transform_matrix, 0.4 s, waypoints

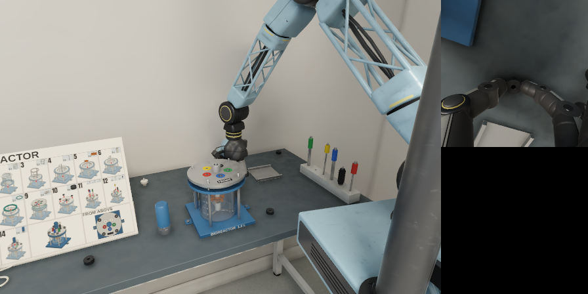R 646 271 24, 4 2 -100, 88 47 4, 18, tips 0 -23 175, 30 108 169, 0 18 177, -30 108 169. Base. Camera -278 473 535, 92 -15 -37, -18 -98 -4
matrix: -0.470 0.882 0.035 0.646 0.883 0.469 0.020 0.271 0.001 0.040 -0.999 0.024; gripper: 0.018; thumb: 0.000 -0.023 0.175; index: 0.030 0.108 0.169; middle: 0.000 0.018 0.177; ring: -0.030 0.108 0.169
base: 0.000 0.000 0.000

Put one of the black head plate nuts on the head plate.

matrix: -0.470 0.882 0.038 0.647 0.883 0.470 0.021 0.271 0.001 0.043 -0.999 0.063; gripper: 0.003; thumb: 0.000 -0.005 0.168; index: 0.030 0.099 0.174; middle: 0.000 -0.008 0.165; ring: -0.030 0.098 0.174
